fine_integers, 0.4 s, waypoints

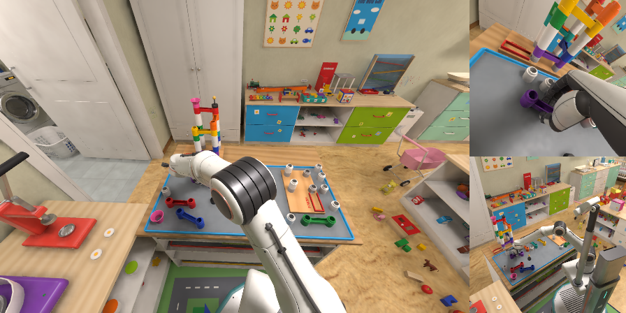R 513 547 816, 0 0 -100, 100 -6 0, 18, tips 22 48 176, 33 86 178, 9 87 177, -14 57 86, -30 57 77. Base. Camera 20 186 1535, 70 24 -68, 32 -95 0
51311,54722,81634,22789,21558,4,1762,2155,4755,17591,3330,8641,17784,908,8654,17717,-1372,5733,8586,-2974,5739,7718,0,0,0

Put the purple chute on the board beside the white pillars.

51634,53775,84634,22790,21559,-5,330,2254,5773,17320,3286,8229,17638,883,8240,17547,-1463,5892,8001,-3027,5894,7264,31,22,0
